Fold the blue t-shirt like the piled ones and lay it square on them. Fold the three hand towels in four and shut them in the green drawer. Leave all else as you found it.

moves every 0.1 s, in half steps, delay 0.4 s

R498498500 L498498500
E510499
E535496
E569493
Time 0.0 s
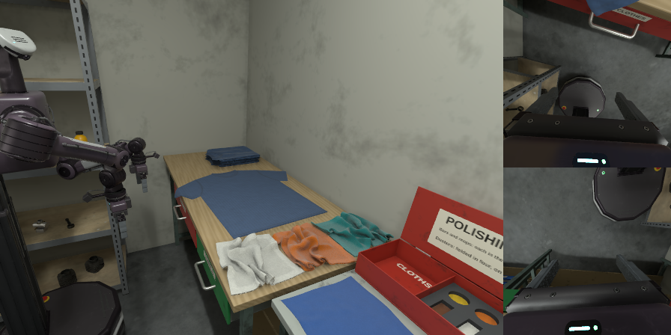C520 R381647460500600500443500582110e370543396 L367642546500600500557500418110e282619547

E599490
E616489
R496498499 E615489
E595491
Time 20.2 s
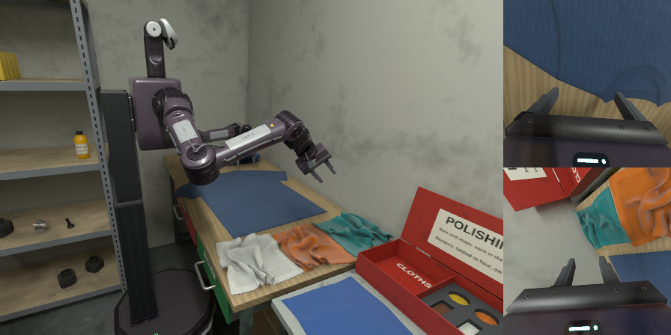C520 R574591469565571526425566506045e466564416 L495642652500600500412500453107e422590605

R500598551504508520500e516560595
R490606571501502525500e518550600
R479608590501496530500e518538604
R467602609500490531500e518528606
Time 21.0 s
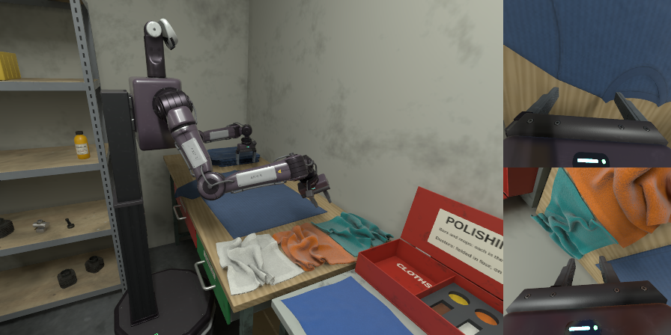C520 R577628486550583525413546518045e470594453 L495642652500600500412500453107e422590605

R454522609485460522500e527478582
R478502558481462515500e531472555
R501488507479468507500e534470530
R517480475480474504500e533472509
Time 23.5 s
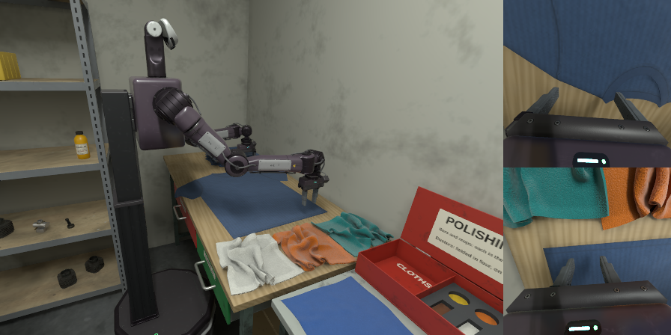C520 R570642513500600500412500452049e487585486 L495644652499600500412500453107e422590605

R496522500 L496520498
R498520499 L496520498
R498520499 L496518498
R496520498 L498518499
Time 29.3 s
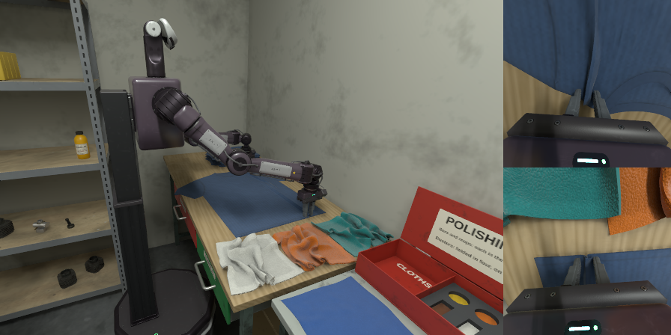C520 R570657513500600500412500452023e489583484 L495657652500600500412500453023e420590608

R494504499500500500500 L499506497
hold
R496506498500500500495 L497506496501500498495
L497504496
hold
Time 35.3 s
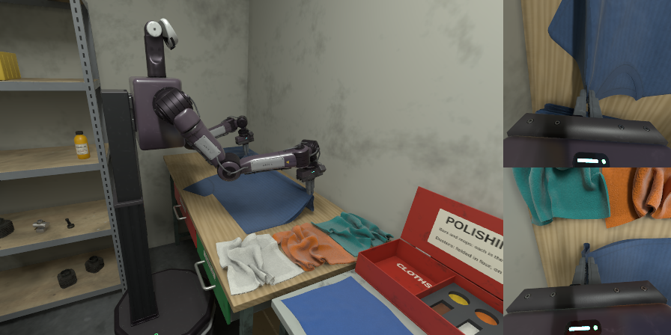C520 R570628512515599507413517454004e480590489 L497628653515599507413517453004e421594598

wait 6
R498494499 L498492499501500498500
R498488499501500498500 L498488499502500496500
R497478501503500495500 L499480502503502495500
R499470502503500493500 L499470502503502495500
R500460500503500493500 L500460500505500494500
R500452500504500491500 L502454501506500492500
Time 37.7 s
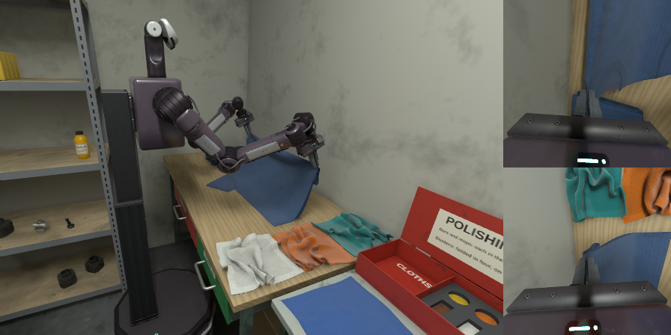C520 R574594514538591519419542459004e479587501 L502594656538591519419542459003e430589593

R511436505505500489500 L514436507508500488500
R513436506505500489500 L515436510505500489500
R518436509505500489500 L517436511505500489500
R522436510505502489500 L520436510505500489500
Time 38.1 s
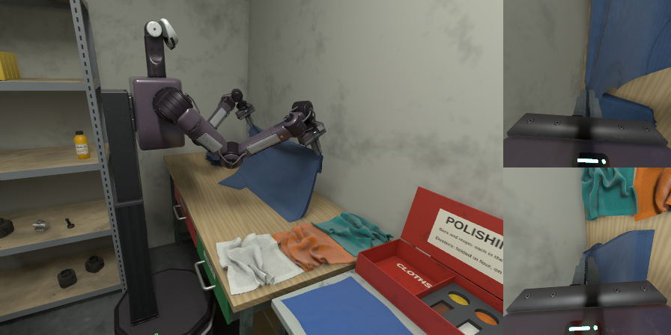C520 R576580515546586523423551462004e481583505 L505580658546586522423551462003e434585593

R522438510505502489500 L522438510505500489500
R523438511506500487500 L523438511505500489500
R525436512506500487500 L525438512506500487500
R527438513505500489500 L525438512506500487500
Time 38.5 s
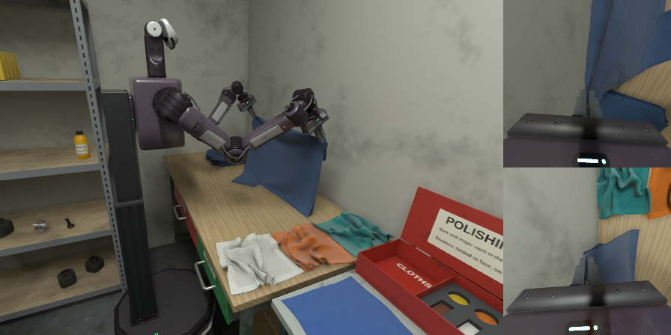C520 R580567517552581526427558464004e485578507 L509567660552581526427558464003e438580596

R527440513505500489500 L524440514505500489500
R530442512505500489500 L526440515505500489500
R529442514505500489500 L527440513505500489500
R529442514506500487500 L527442513505500489500
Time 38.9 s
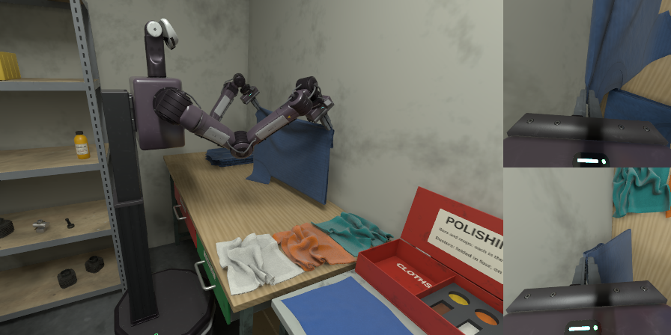C520 R586553520558576529432565467004e490572506 L515554663558576529432565467003e441574601

R529444514504500487500 L529444514506500487500
R529446514505500489500 L530446517505498489500
R531448515505500489500 L531450515505500489500
R531452515505500489500 L531452515505500489500
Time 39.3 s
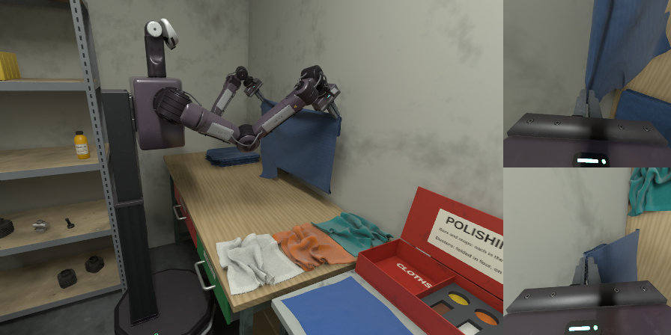C520 R593541524564570532437571469004e496564503 L522541666564570532437571469003e443566607

R529458514504500491500 L528458516504500491500
R525462512503500493500 L524462514503500493500
R522470510503500493500 L520468510503500493500
R516474508503500493500 L516474508503500493500
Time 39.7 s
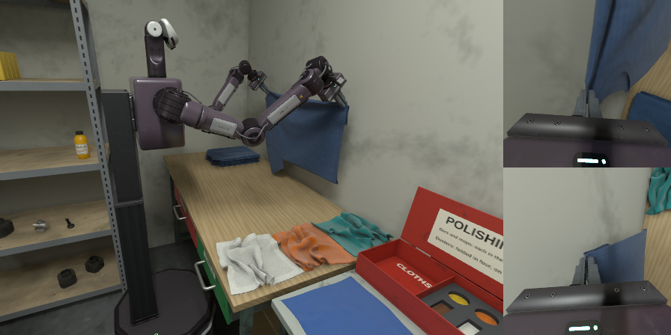C520 R600530527569564534443577472004e501557499 L529530670569564534442577472003e444558613

R508482506 L511482505
R504488502 L504488502
R500492500501500498500 L500494500501500498500
hold
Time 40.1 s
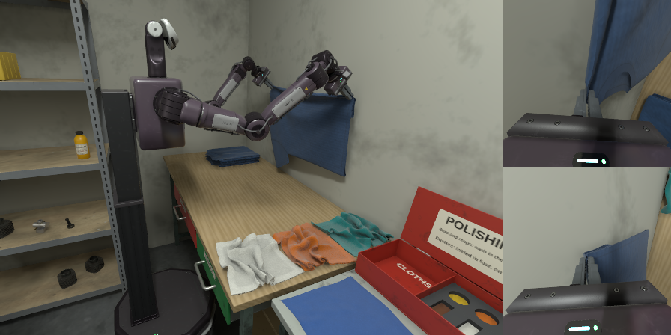C520 R606523530572560536446580474004e504550496 L535523673572560536446580474003e444551618

hold
hold
hold
hold
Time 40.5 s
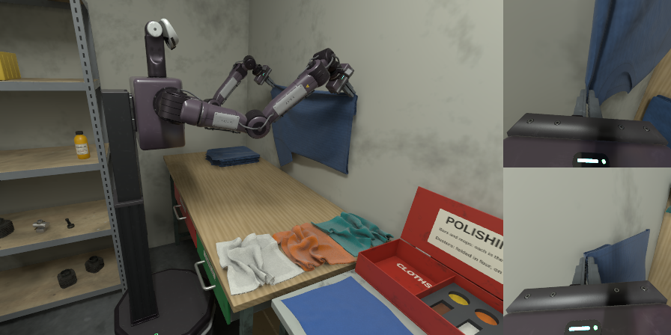C520 R608521531573558536447581474004e505548495 L537521674572559536447581474003e443549619

hold
hold
hold
hold
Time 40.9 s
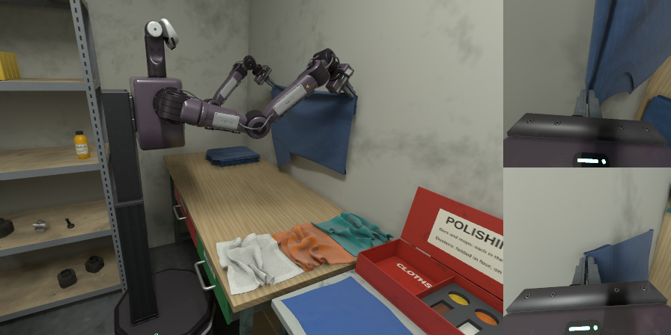C520 R608521531573558536447581474004e505548495 L537521674573559536447581474003e443549619

hold
hold
Le504506491
Le508510484
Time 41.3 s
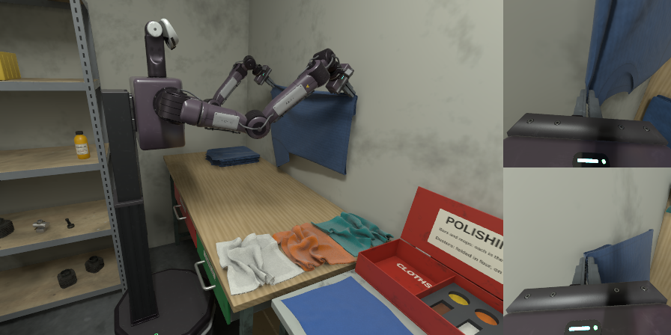C520 R608521531573558536447581474004e505548495 L537521674572559536447581474003e443549619

Le507508486
hold
Le506504487
hold
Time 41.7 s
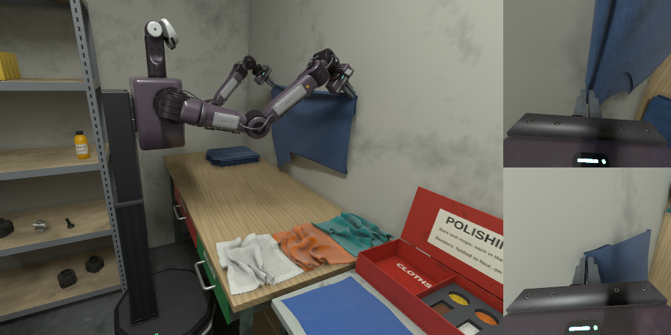C520 R608521531573558536447581474004e505548495 L537521674573559536447581474003e444550618

Le508498488
Re505490489
Re508484479
Re510478474
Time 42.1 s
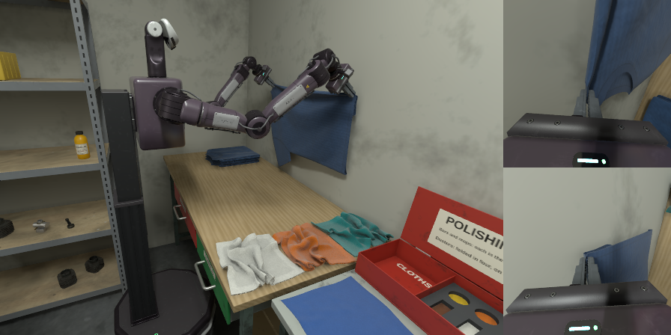C520 R608521531573558536447581474004e505548495 L537521674573559536447581474003e446552614

Re511474468
Re511470468
Re509474469
Re508472470
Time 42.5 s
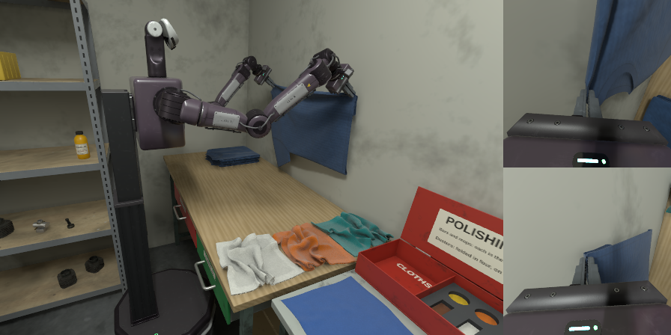C520 R608521531573558536448581474004e506547493 L537521674572559536447581474003e446552613

Re507470468
Re506468465
Re504470469
Re502470472
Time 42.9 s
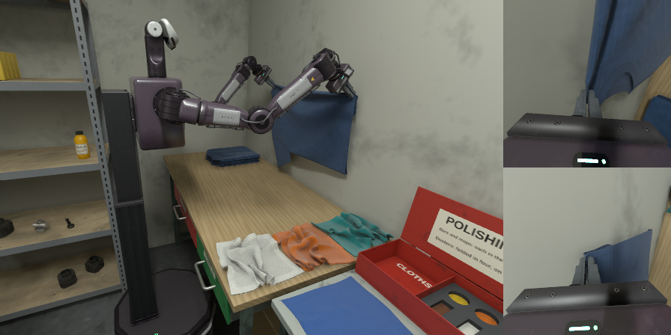C520 R608521531573558536448581474004e508542487 L537521674572559536447581474003e446552613

Re502468472
Re502470477
Re500468478 L496496500
Re497470479
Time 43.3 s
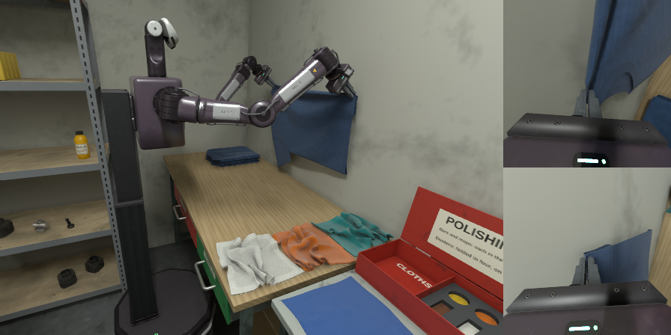C520 R608521531573558536447581474004e509536480 L537521674572559536447581474003e446552613

Re498468481
Re499472488
Re496474489
Re495466487
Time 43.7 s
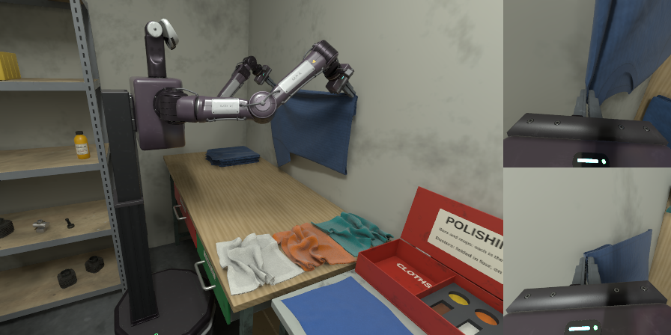C520 R608521531573558536447581474004e509530474 L537521674572559536447581474003e446552613

Re494466488
Re496470494
Re494470495
Re492470494
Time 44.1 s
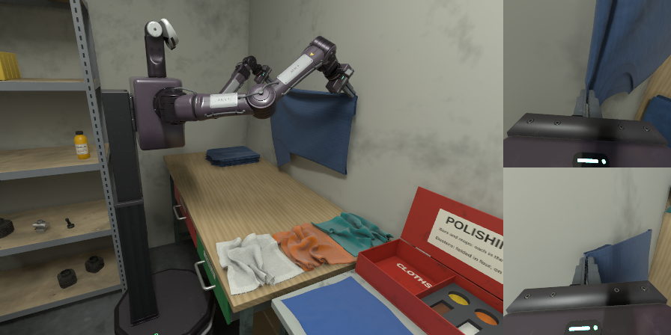C520 R608521531573558536447581474004e508524469 L537521674572559536447581474003e446552613

Re493470497
Re492472498 L496498500
R494504499 L492506498
R490512497 L490512497
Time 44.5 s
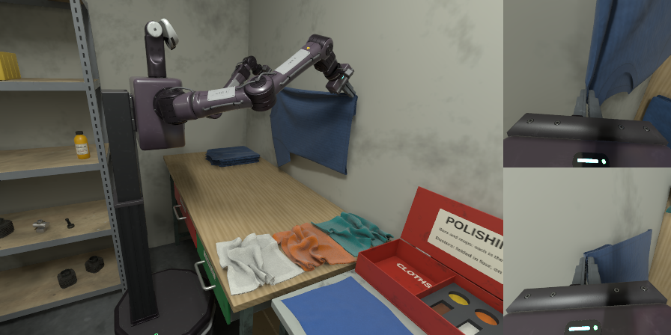C520 R608521531573558536447581474004e507517465 L537521674572559536447581474003e446552613

R485524495499500502500 L487522496499500502500
R481532493496500503500 L482532491496500503500
R476540490496500503500 L475540488496500503500
R470544488497500505500 L470542488498498504500
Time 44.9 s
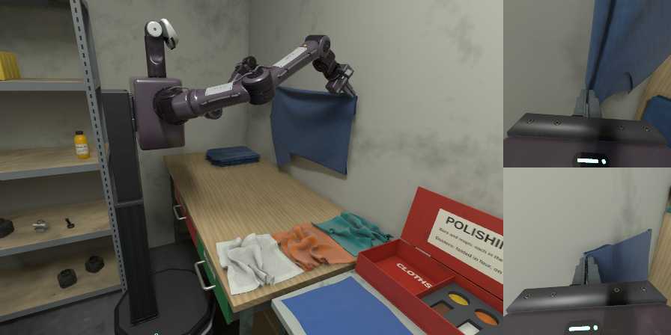C520 R608522531573558536448581474004e505512462 L537522673572559536447581474003e446553613

R465540485497500505500 L467540486497498505500
R463538484497500505500 L463538484497500505500
R460536483497500505500 L460538483497500505500
R458536482497500505500 L460538483497500505500
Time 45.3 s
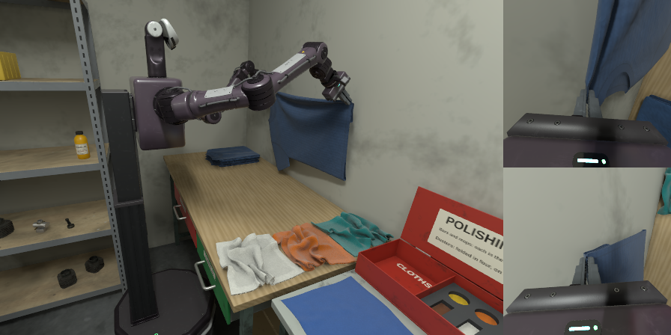C520 R604530529571561535446579473004e505516457 L533530671571561535446579473003e445559611

R458536482497500505500 L458536482497500505500
R460536483497500505500 L460536483497500505500
R460536483497500505500 L460536483497500505500
R460536483498500504500 L460538483497500505500
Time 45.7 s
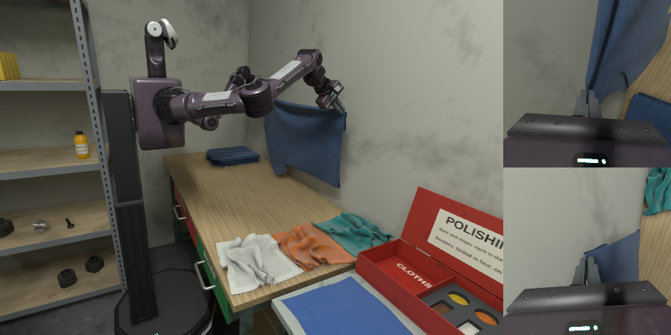C520 R596539525568565534442576471004e504521450 L525539668568564535442576471003e441568608

R460536483498500504500 L461538484496500505500
R460536483497500505500e490506480 L461538484496500505500
R461536484497500505500 L460536483497500505500
R461536484497500505500 L459538484497500505500
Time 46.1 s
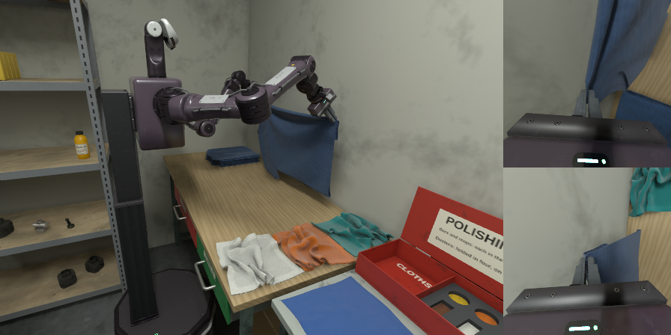C520 R588547521566568533439573470004e501525443 L517547663566568533439574470003e437576605

R460536483497500505500 L460538485497500505500
R460536483497500505500 L461538484497500505500e472526489
R460536483497500505500 L460536483497500505500
R460536483497500505500 L460536483497500505500
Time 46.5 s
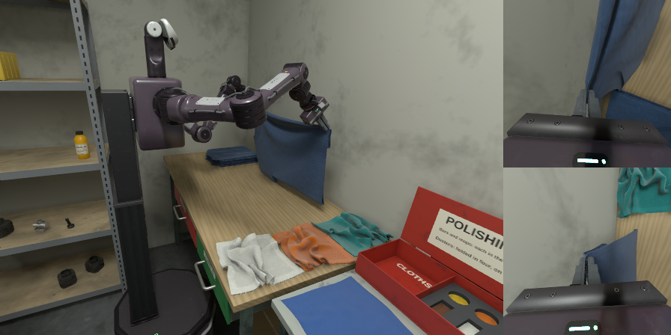C520 R580556517564571531437571469004e498527436 L509555659563571532437571468003e433584601

R460536483497500505500 L460538483497500505500
R462536482496500505500 L461538484497500505500
R462536482497500505500 L460538485497500505500
R460536483497500507500 L460536485497500505500
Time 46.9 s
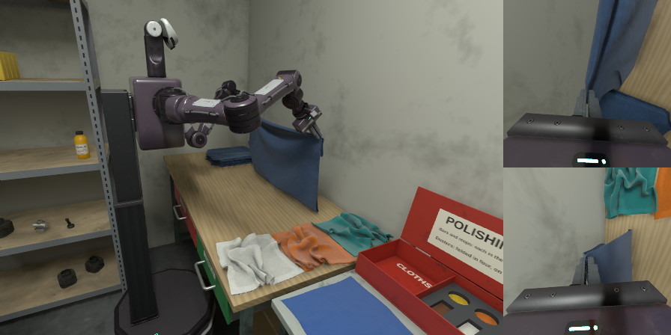C520 R572564513561574530434568468004e494529431 L501564656560574530434568467003e427590597

R460534483 L460536483497500505500
R460534483497500505500 L460536483497500505500
R460534483497500505500 L460538483497500505500
R461536484497500505500 L461538484497500505500
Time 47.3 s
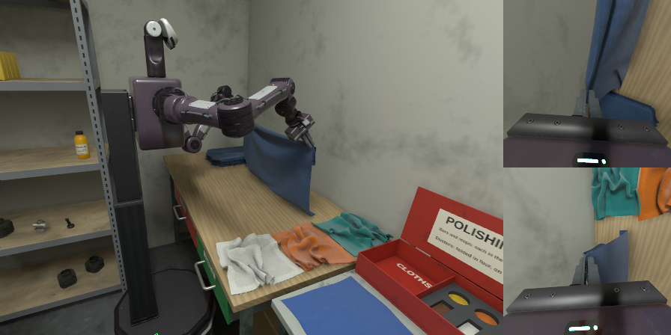C520 R564573509558577528431564466004e490531426 L493572652557577529432564466003e420596591

R461536484497500505500 L461536484497500505500
R461534484497500505500 L460534485497500505500
R463532484497500505500 L464532487497500505500
R469528487497500505500 L469528487497500505500
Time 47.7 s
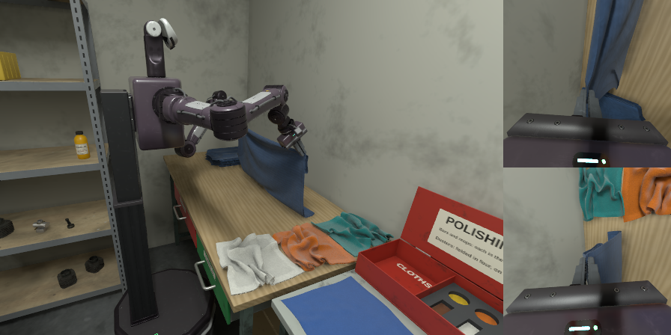C520 R556581505555579527429561465004e485532421 L485581647555579527429561465003e414601585

R478518491 L476520490
R485510495 L485512495499500502500
L492506498
R496500500
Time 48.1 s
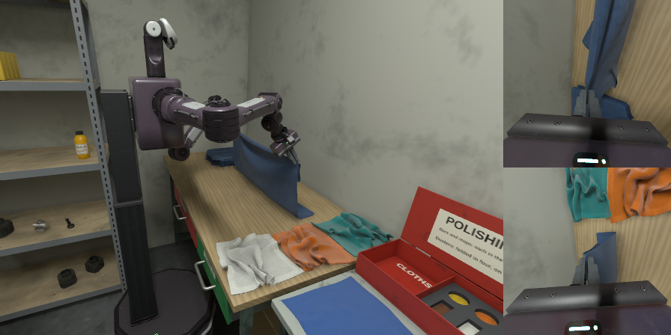C520 R548589501551582525426557464004e481533417 L478588644551582526427558464003e407604578

L496500503497500501500
R497498501497500501500
hold
hold
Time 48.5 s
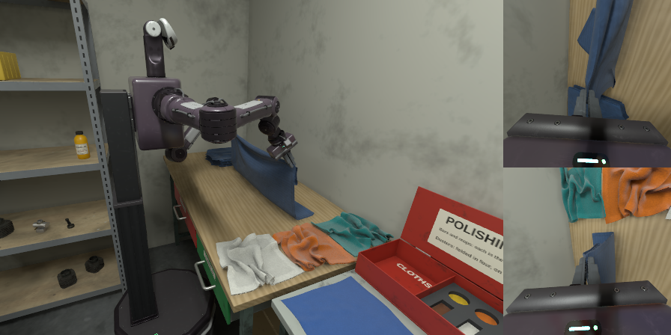C520 R546591500551582525426557464003e479533416 L475591642550583526426556463003e404604576

hold
hold
hold
L496500503
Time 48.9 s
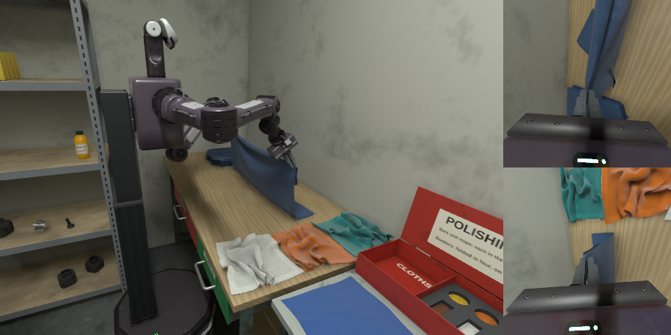C520 R546591500550583524426556463003e480533416 L475591643550583525426556463003e405604576

hold
hold
hold
L497498501
hold
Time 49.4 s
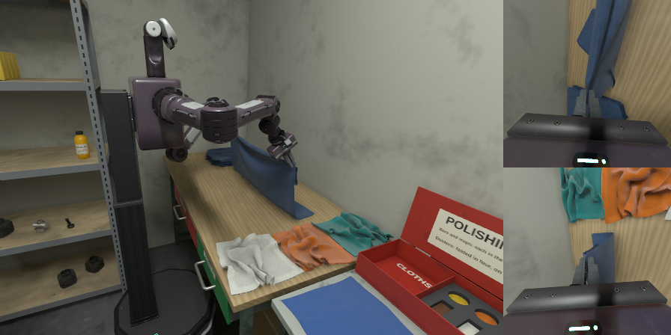C520 R546591500550583524426556463003e480533416 L475591643550583525426556463003e405604576

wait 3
Le489504517
Le479506530
Le476506535
Le479504534
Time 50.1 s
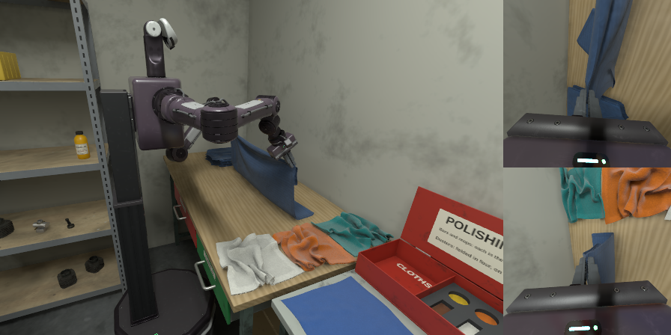C520 R546591500550583524426556463003e480533416 L475591643550583525426556463003e405604576

Le481502535
Le483500536
R494500499 L496502500
R490504497499500502500 L492506498499500502500
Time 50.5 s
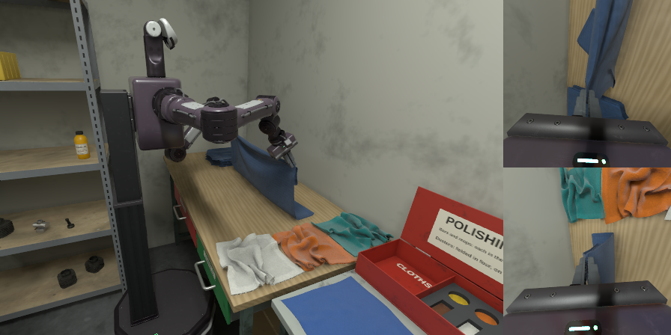C520 R546591500550583524426556463003e480533416 L475591643550583525426556463003e401605580

R486512493498500504500 L485512495498500504500
R482518491497500505500 L480518495497500505500
R477522489497500507500 L475524492497500507500
R471528486496500509500 L471528491496500509500
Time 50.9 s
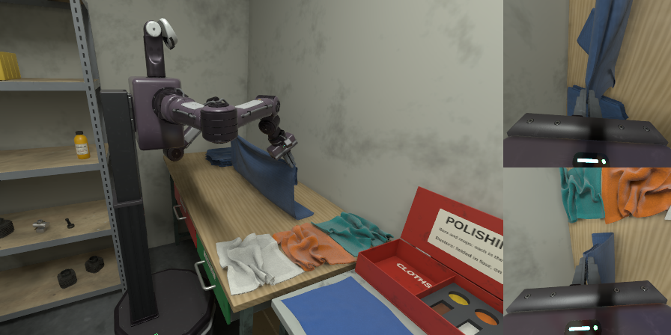C520 R546591500550583524426556463003e480533416 L475591643550583525426556463003e397605586

R468532484495500511500 L466534488496500509500
R465536485495500511500 L464536487495500511500
R463538484495500511500 L462538486495500511500e465502494
R462538482495500511500 L460540485494500513500e462502495
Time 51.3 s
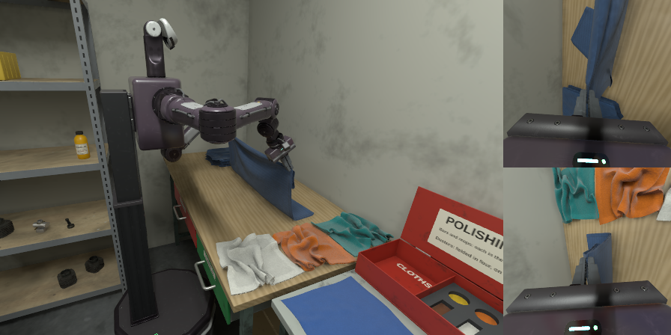C520 R543595498547585523424552462003e479533415 L472595641547585523424552462003e394606584

R460538481494500513500 L460542485494500513500
R460538481494500513500 L460540485494500513500
R462538482494500513500 L461540484495500511500
R462540482494500513500 L460540483495500511500
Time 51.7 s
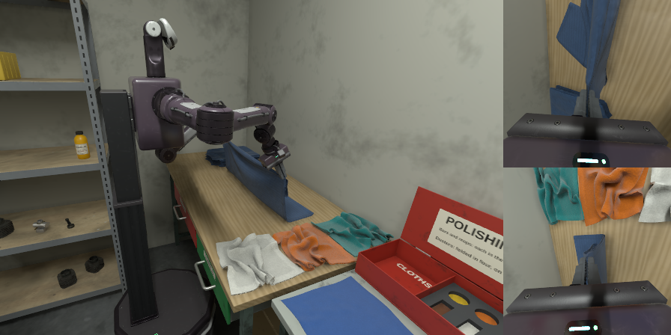C520 R535605494539590520419544460003e476534414 L464604638539590519420544460003e385607581

R460538481495500511500 L459540484494500513500
R460538483495500511500 L459538484494500513500
R460538483492500512500 L459538484494500513500
R460538481492500512500 L460540485496500513500
